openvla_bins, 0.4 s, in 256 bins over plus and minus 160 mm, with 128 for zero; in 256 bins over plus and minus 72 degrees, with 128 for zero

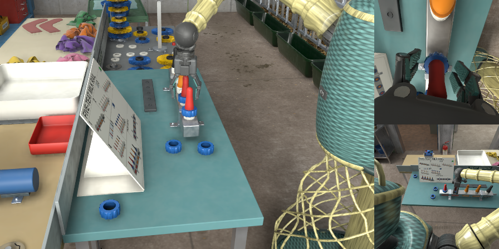R -6 -119 1433, -1 87 49, 100 5 -6, 78. Base. Camera 717, 2 -87 -50

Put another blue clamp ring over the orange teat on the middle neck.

129 85 103 129 122 126 177 128 128 128
